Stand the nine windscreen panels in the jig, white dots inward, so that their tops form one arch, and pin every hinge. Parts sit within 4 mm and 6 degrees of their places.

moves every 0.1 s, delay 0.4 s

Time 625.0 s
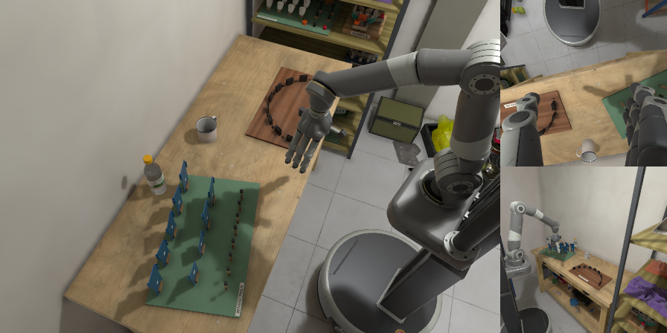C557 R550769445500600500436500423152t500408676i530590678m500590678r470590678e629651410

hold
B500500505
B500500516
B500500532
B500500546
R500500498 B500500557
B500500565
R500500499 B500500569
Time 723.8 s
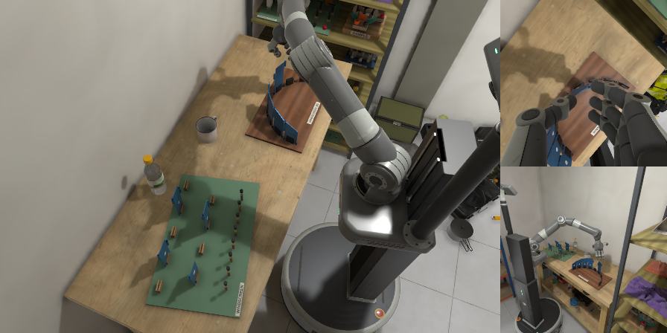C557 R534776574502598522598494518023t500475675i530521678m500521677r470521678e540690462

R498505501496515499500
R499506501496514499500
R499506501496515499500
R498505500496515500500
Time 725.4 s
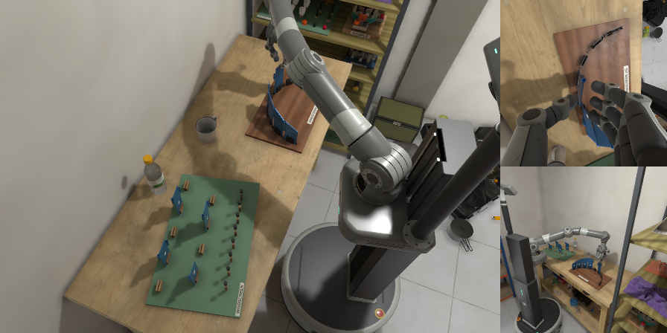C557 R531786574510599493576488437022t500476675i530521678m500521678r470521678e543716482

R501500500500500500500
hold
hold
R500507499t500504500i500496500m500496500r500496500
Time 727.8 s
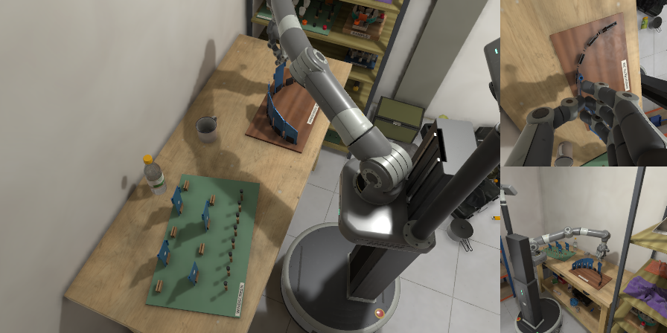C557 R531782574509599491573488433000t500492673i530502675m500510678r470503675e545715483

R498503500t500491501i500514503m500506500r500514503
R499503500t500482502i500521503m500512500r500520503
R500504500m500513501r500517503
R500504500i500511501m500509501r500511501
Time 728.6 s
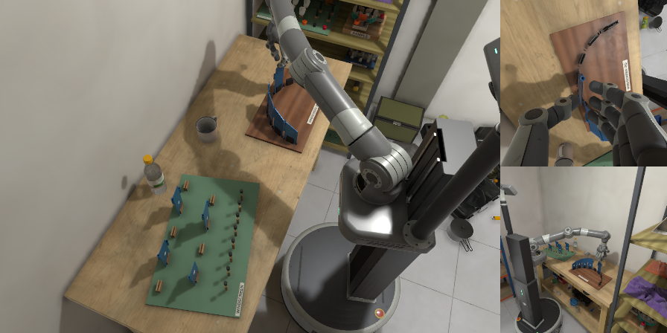C557 R531784574509599491573487433022t500477675i530521678m500522678r470521678e545716483

hold
Rt500501500
hold
R500501500t500505500i500496500m500495500r500496500
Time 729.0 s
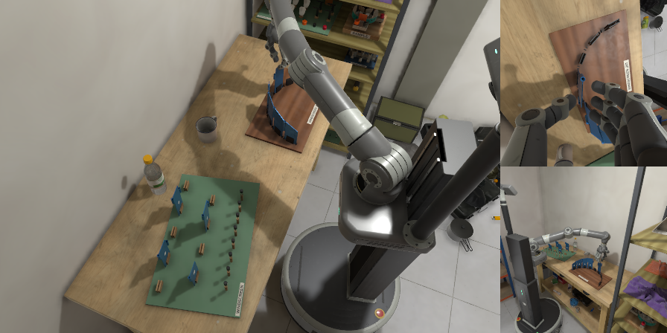C557 R531786573509599491573487433025t500475676i530522678m500523678r470522678e544717483

R500509500500499500500t500506500m500494500r500495500
R501516499i500496500m500494500r500495500
R501517499t500506500i500495500m500494500r500495500
R500514500t500506500m500494500r500495500
R500509500t500506500i500496500m500494500r500495500
R500504500t500506500i500495500m500494500r500495500
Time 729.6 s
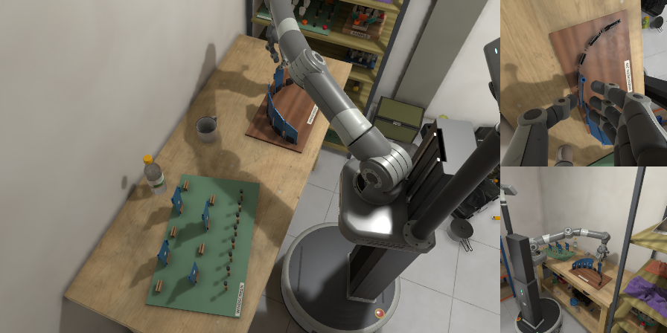C557 R531789573509599491573487433016t500479676i530519678m500518679r470519678e543718482

R500501500t500506500m500494500r500495500
Rt500505500i500495501r500495500
Rt500501500i500499500m500499499r500495500
Rt500507497i500497499m500495498r500497499
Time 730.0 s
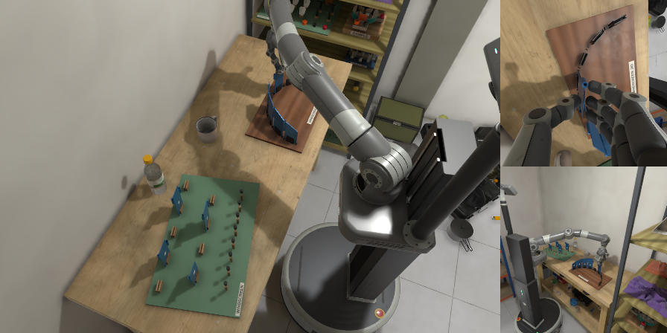C557 R531794573509599491573487433004t500485676i530515678m500512679r470514678e543719482

Rt500513493i500494496m500492496r500495497
Rt500518491i500491496m500489496r500493496
Rm500490495
Rt500517492m500489496r500492497
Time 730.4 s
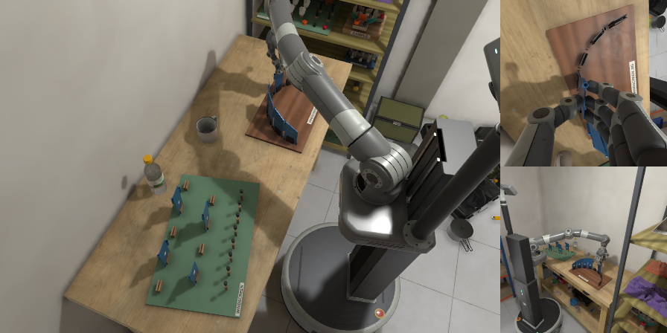C557 R531794573509599491573487433000t500487677i530512679m500509679r470509679e543719482

hold
Rr500493497
R501498500
R501496500
R500494499
R500491499
R500487500
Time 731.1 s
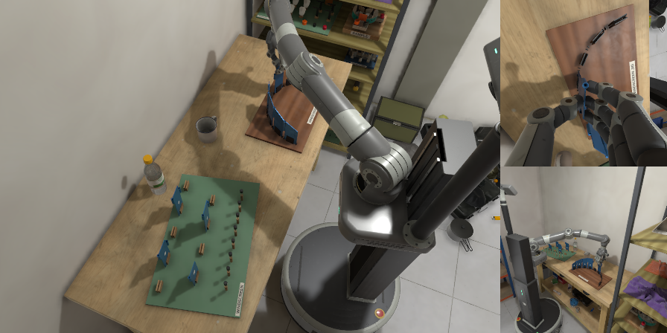C557 R531794573509599491573487433000t500489676i530511678m500509679r470509678e543719482

R500483500
R500481500
R500481500
R500486499
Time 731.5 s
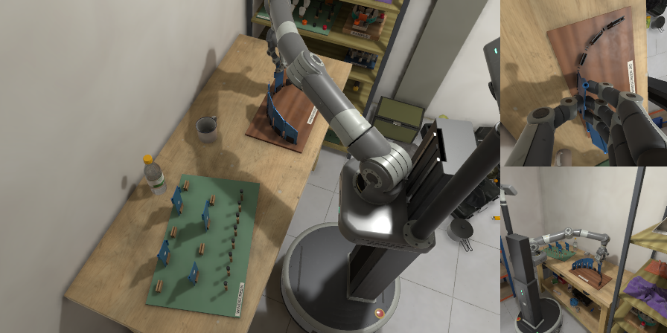C557 R531790573509599492573488433000t500489676i530511678m500509679r470509678e543718482

R500494499
hold
hold
R500500500
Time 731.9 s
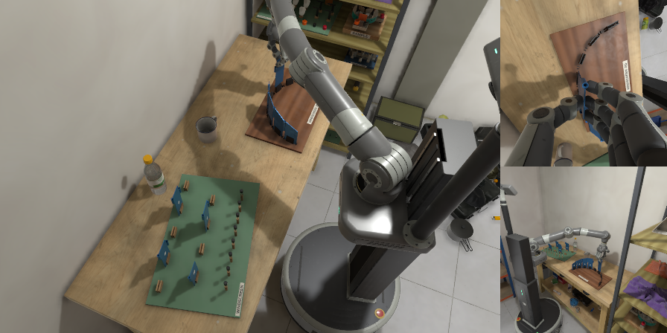C557 R531783573509599492573488433000t500489676i530511678m500509679r470509678e545715482

R500499500500498500500
R500499499500496500500
R500498497500492500500
R500496496500486499500
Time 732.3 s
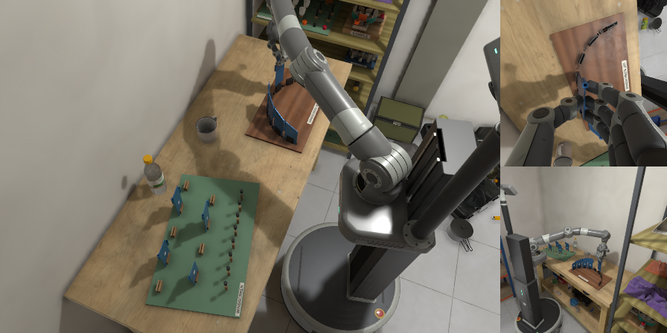C557 R531782573509599492573487433000t500489676i530511678m500509679r470509678e545715483

R500496496501483499500e490493490
R500497496501482500500
R499497497500482500500
R499497497500482499500
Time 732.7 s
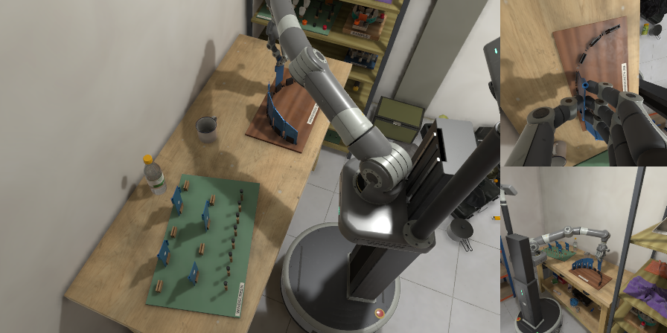C557 R531782572511599493582487444000t500489676i530511678m500509679r470509678e544713481

R500498497501481499500
R500498497501481500500
R500498497501482500500
R500499498501482500500
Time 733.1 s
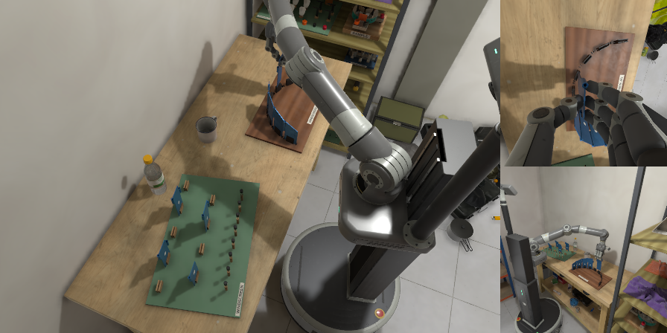C557 R531780571513599497594487469000t500489676i530511678m500509679r470509678e541709476

R499499499501482500500
R499499498500482500500
R500498498500482500500
R500499499501482500500
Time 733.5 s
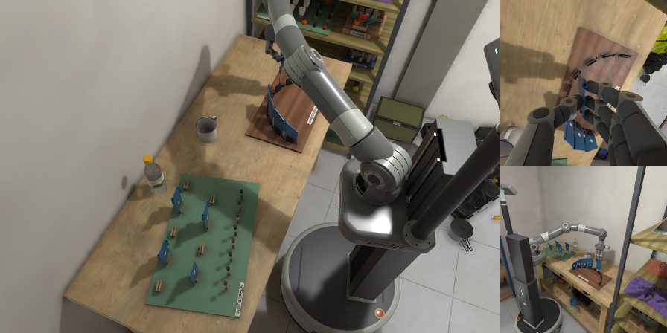C557 R531780570513599502599487497000t500489676i530511678m500509679r470509678e539703472

R500499499501482500500
R500499498501482500500
R500499499501482500500
R500499498501482500500m500488495
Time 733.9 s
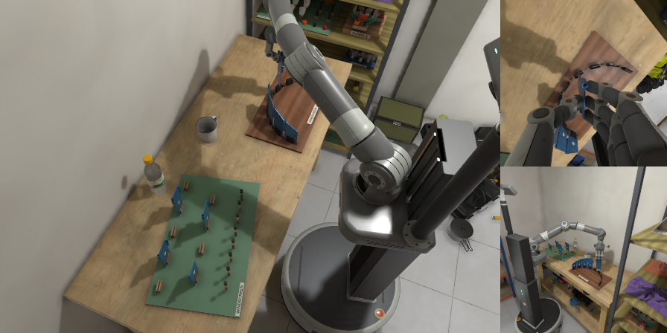C557 R531780570512599506596487525000t500489676i530511678m500509679r470509678e539699469

R500499499501482500500
R499500499500482501500
R500500499500482501500
R501500499500481501500
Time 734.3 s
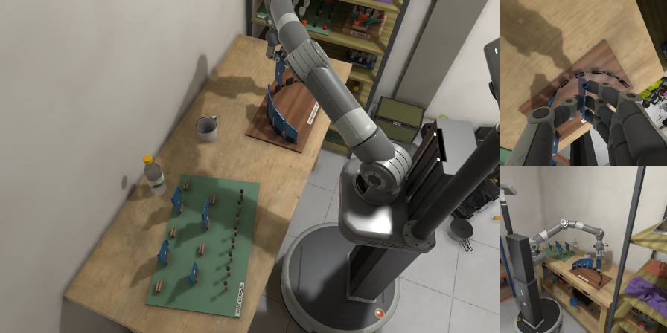C557 R531779569509599510585487551000t500489676i530511678m500509679r470509678e541694466

R500499499501481501500
R500499499501482500500
R499500499500482500500m500486494
R500501500500482501500
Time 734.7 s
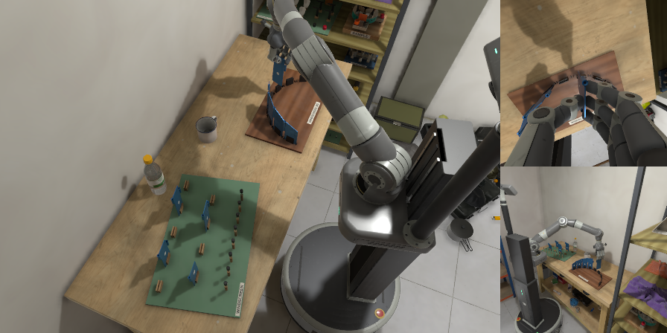C557 R530780569504599513567488573000t500490675i530509677m500509679r470508677e544689465

R501500500500482501500
R500499499500482501500
R500500499501482501500
R500500500500482501500
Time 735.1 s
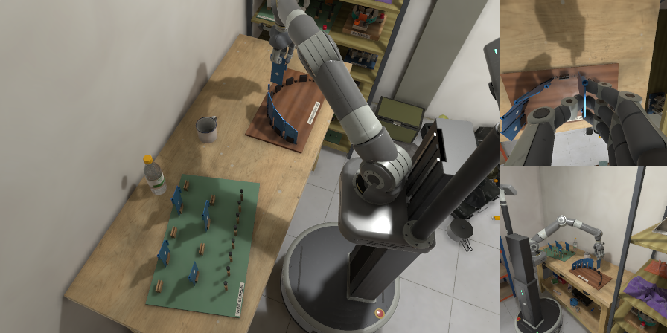C557 R530780569500599514544487589000t500490675i530509677m500509679r470508677e548686465

R500499500500482501500
R499500500500482501500
R499500499500482501500
R499500499500482501500
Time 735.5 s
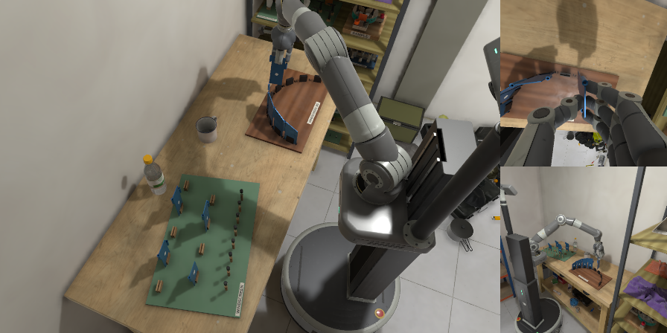C557 R530780569495599514517487598000t500490675i530509677m500509679r470508677e552683466

R501500499500482501500
R500500499499481501500
R499500500499481501500
R499501500500482501500t500515493i500495498m500485493r500494498
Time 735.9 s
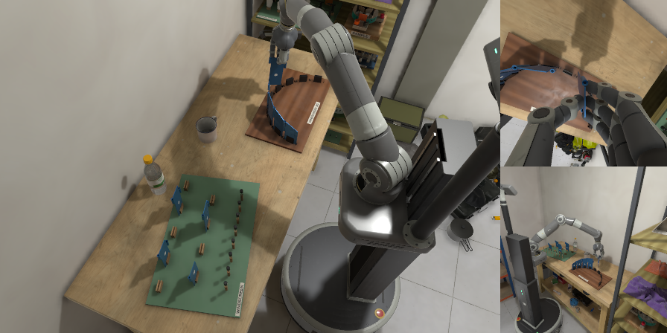C557 R530780568490599512489487599000t500490675i530509677m500509679r470508677e557682468

R499501499500482501500
R499500499499482501500
R499500499499482501500
R498501499499482501500
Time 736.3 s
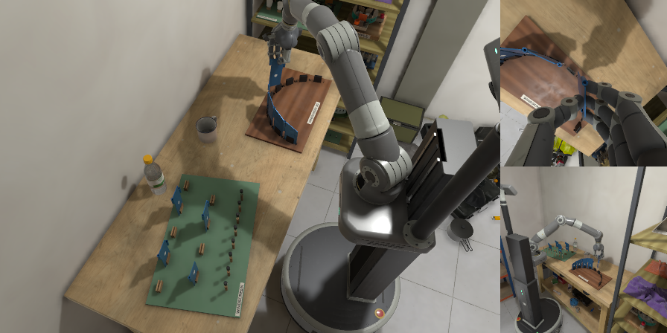C557 R529780568486599508461487591000t500490675i530509677m500509679r470508677e561682471

R498501499499482501500
R497501499499482501500
R497501499499482501500
R497501498499482501500
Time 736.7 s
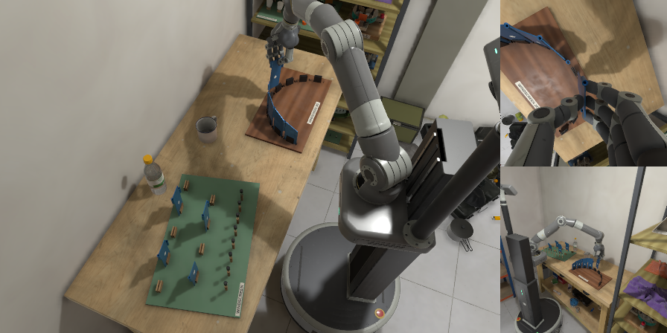C557 R529780568483599502437488577000t500490675i530509677m500509679r470508678e564684475

R497501497499484501500
R495502497499487501500
R495502497499490500500
R496501497499493500500
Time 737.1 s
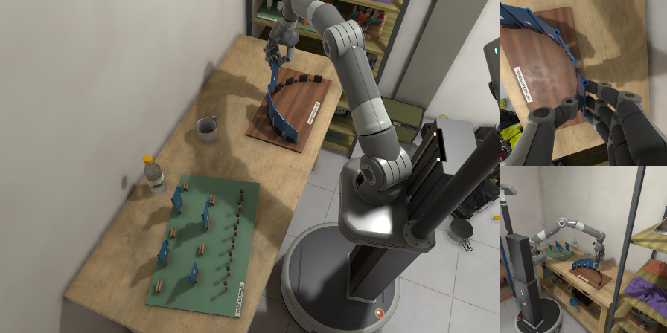C557 R527781567482598496418488556000t500490675i530509677m500509679r470508678e566687478

R498502498
R500504499500499500500
R500504500
R499503500
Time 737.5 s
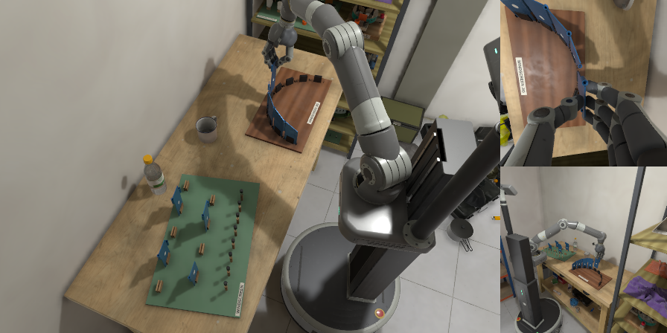C557 R525782565482598491410488542000t500490675i530509677m500509679r470508678e566689480

Ri500496498m500484492
hold
hold
R501503501499502501500
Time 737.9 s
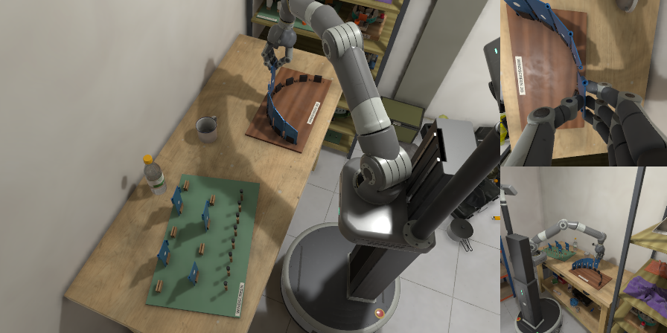C557 R525783565483598491410488541000t500490675i530509677m500509679r470508678e566690481

R502507503499504502500
R501510502
R500511498
R498513496
R498513497
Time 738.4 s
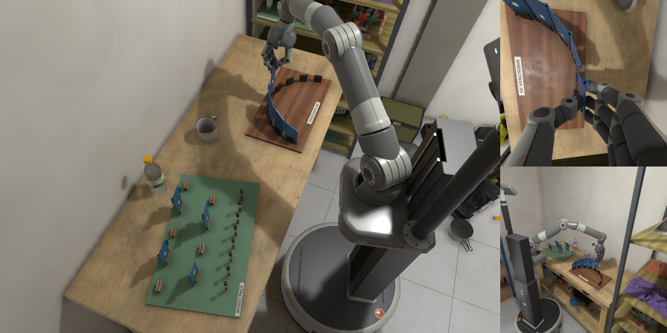C557 R525784566481598491411487544000t500490675i530509677m500509679r470508678e567691482

R499512499
R500510499
R500505498502500499500
R499501497504500498500
